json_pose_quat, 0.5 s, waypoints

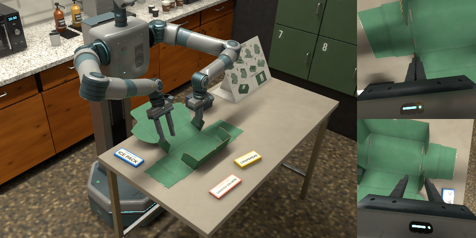R 522 -144 92, 34 0 -94, 0 -100 0, 56. L 524 89 47, 2 0 -100, -1 -100 0, 2. Base. Camera 1485 -1127 1155, -55 61 -57, 74 68 1
{"right": {"position": [0.522, -0.144, 0.092], "rotation": [0.000, 0.985, 0.000, 0.175], "gripper": 0.056}, "left": {"position": [0.524, 0.089, 0.047], "rotation": [0.001, -1.000, 0.003, -0.011], "gripper": 0.002}, "base": [0.000, 0.000, 0.000]}

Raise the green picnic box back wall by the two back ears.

{"right": {"position": [0.554, -0.163, 0.057], "rotation": [0.002, 0.962, 0.000, 0.274], "gripper": 0.048}, "left": {"position": [0.540, 0.087, 0.046], "rotation": [0.001, -0.984, 0.003, 0.179], "gripper": 0.000}}
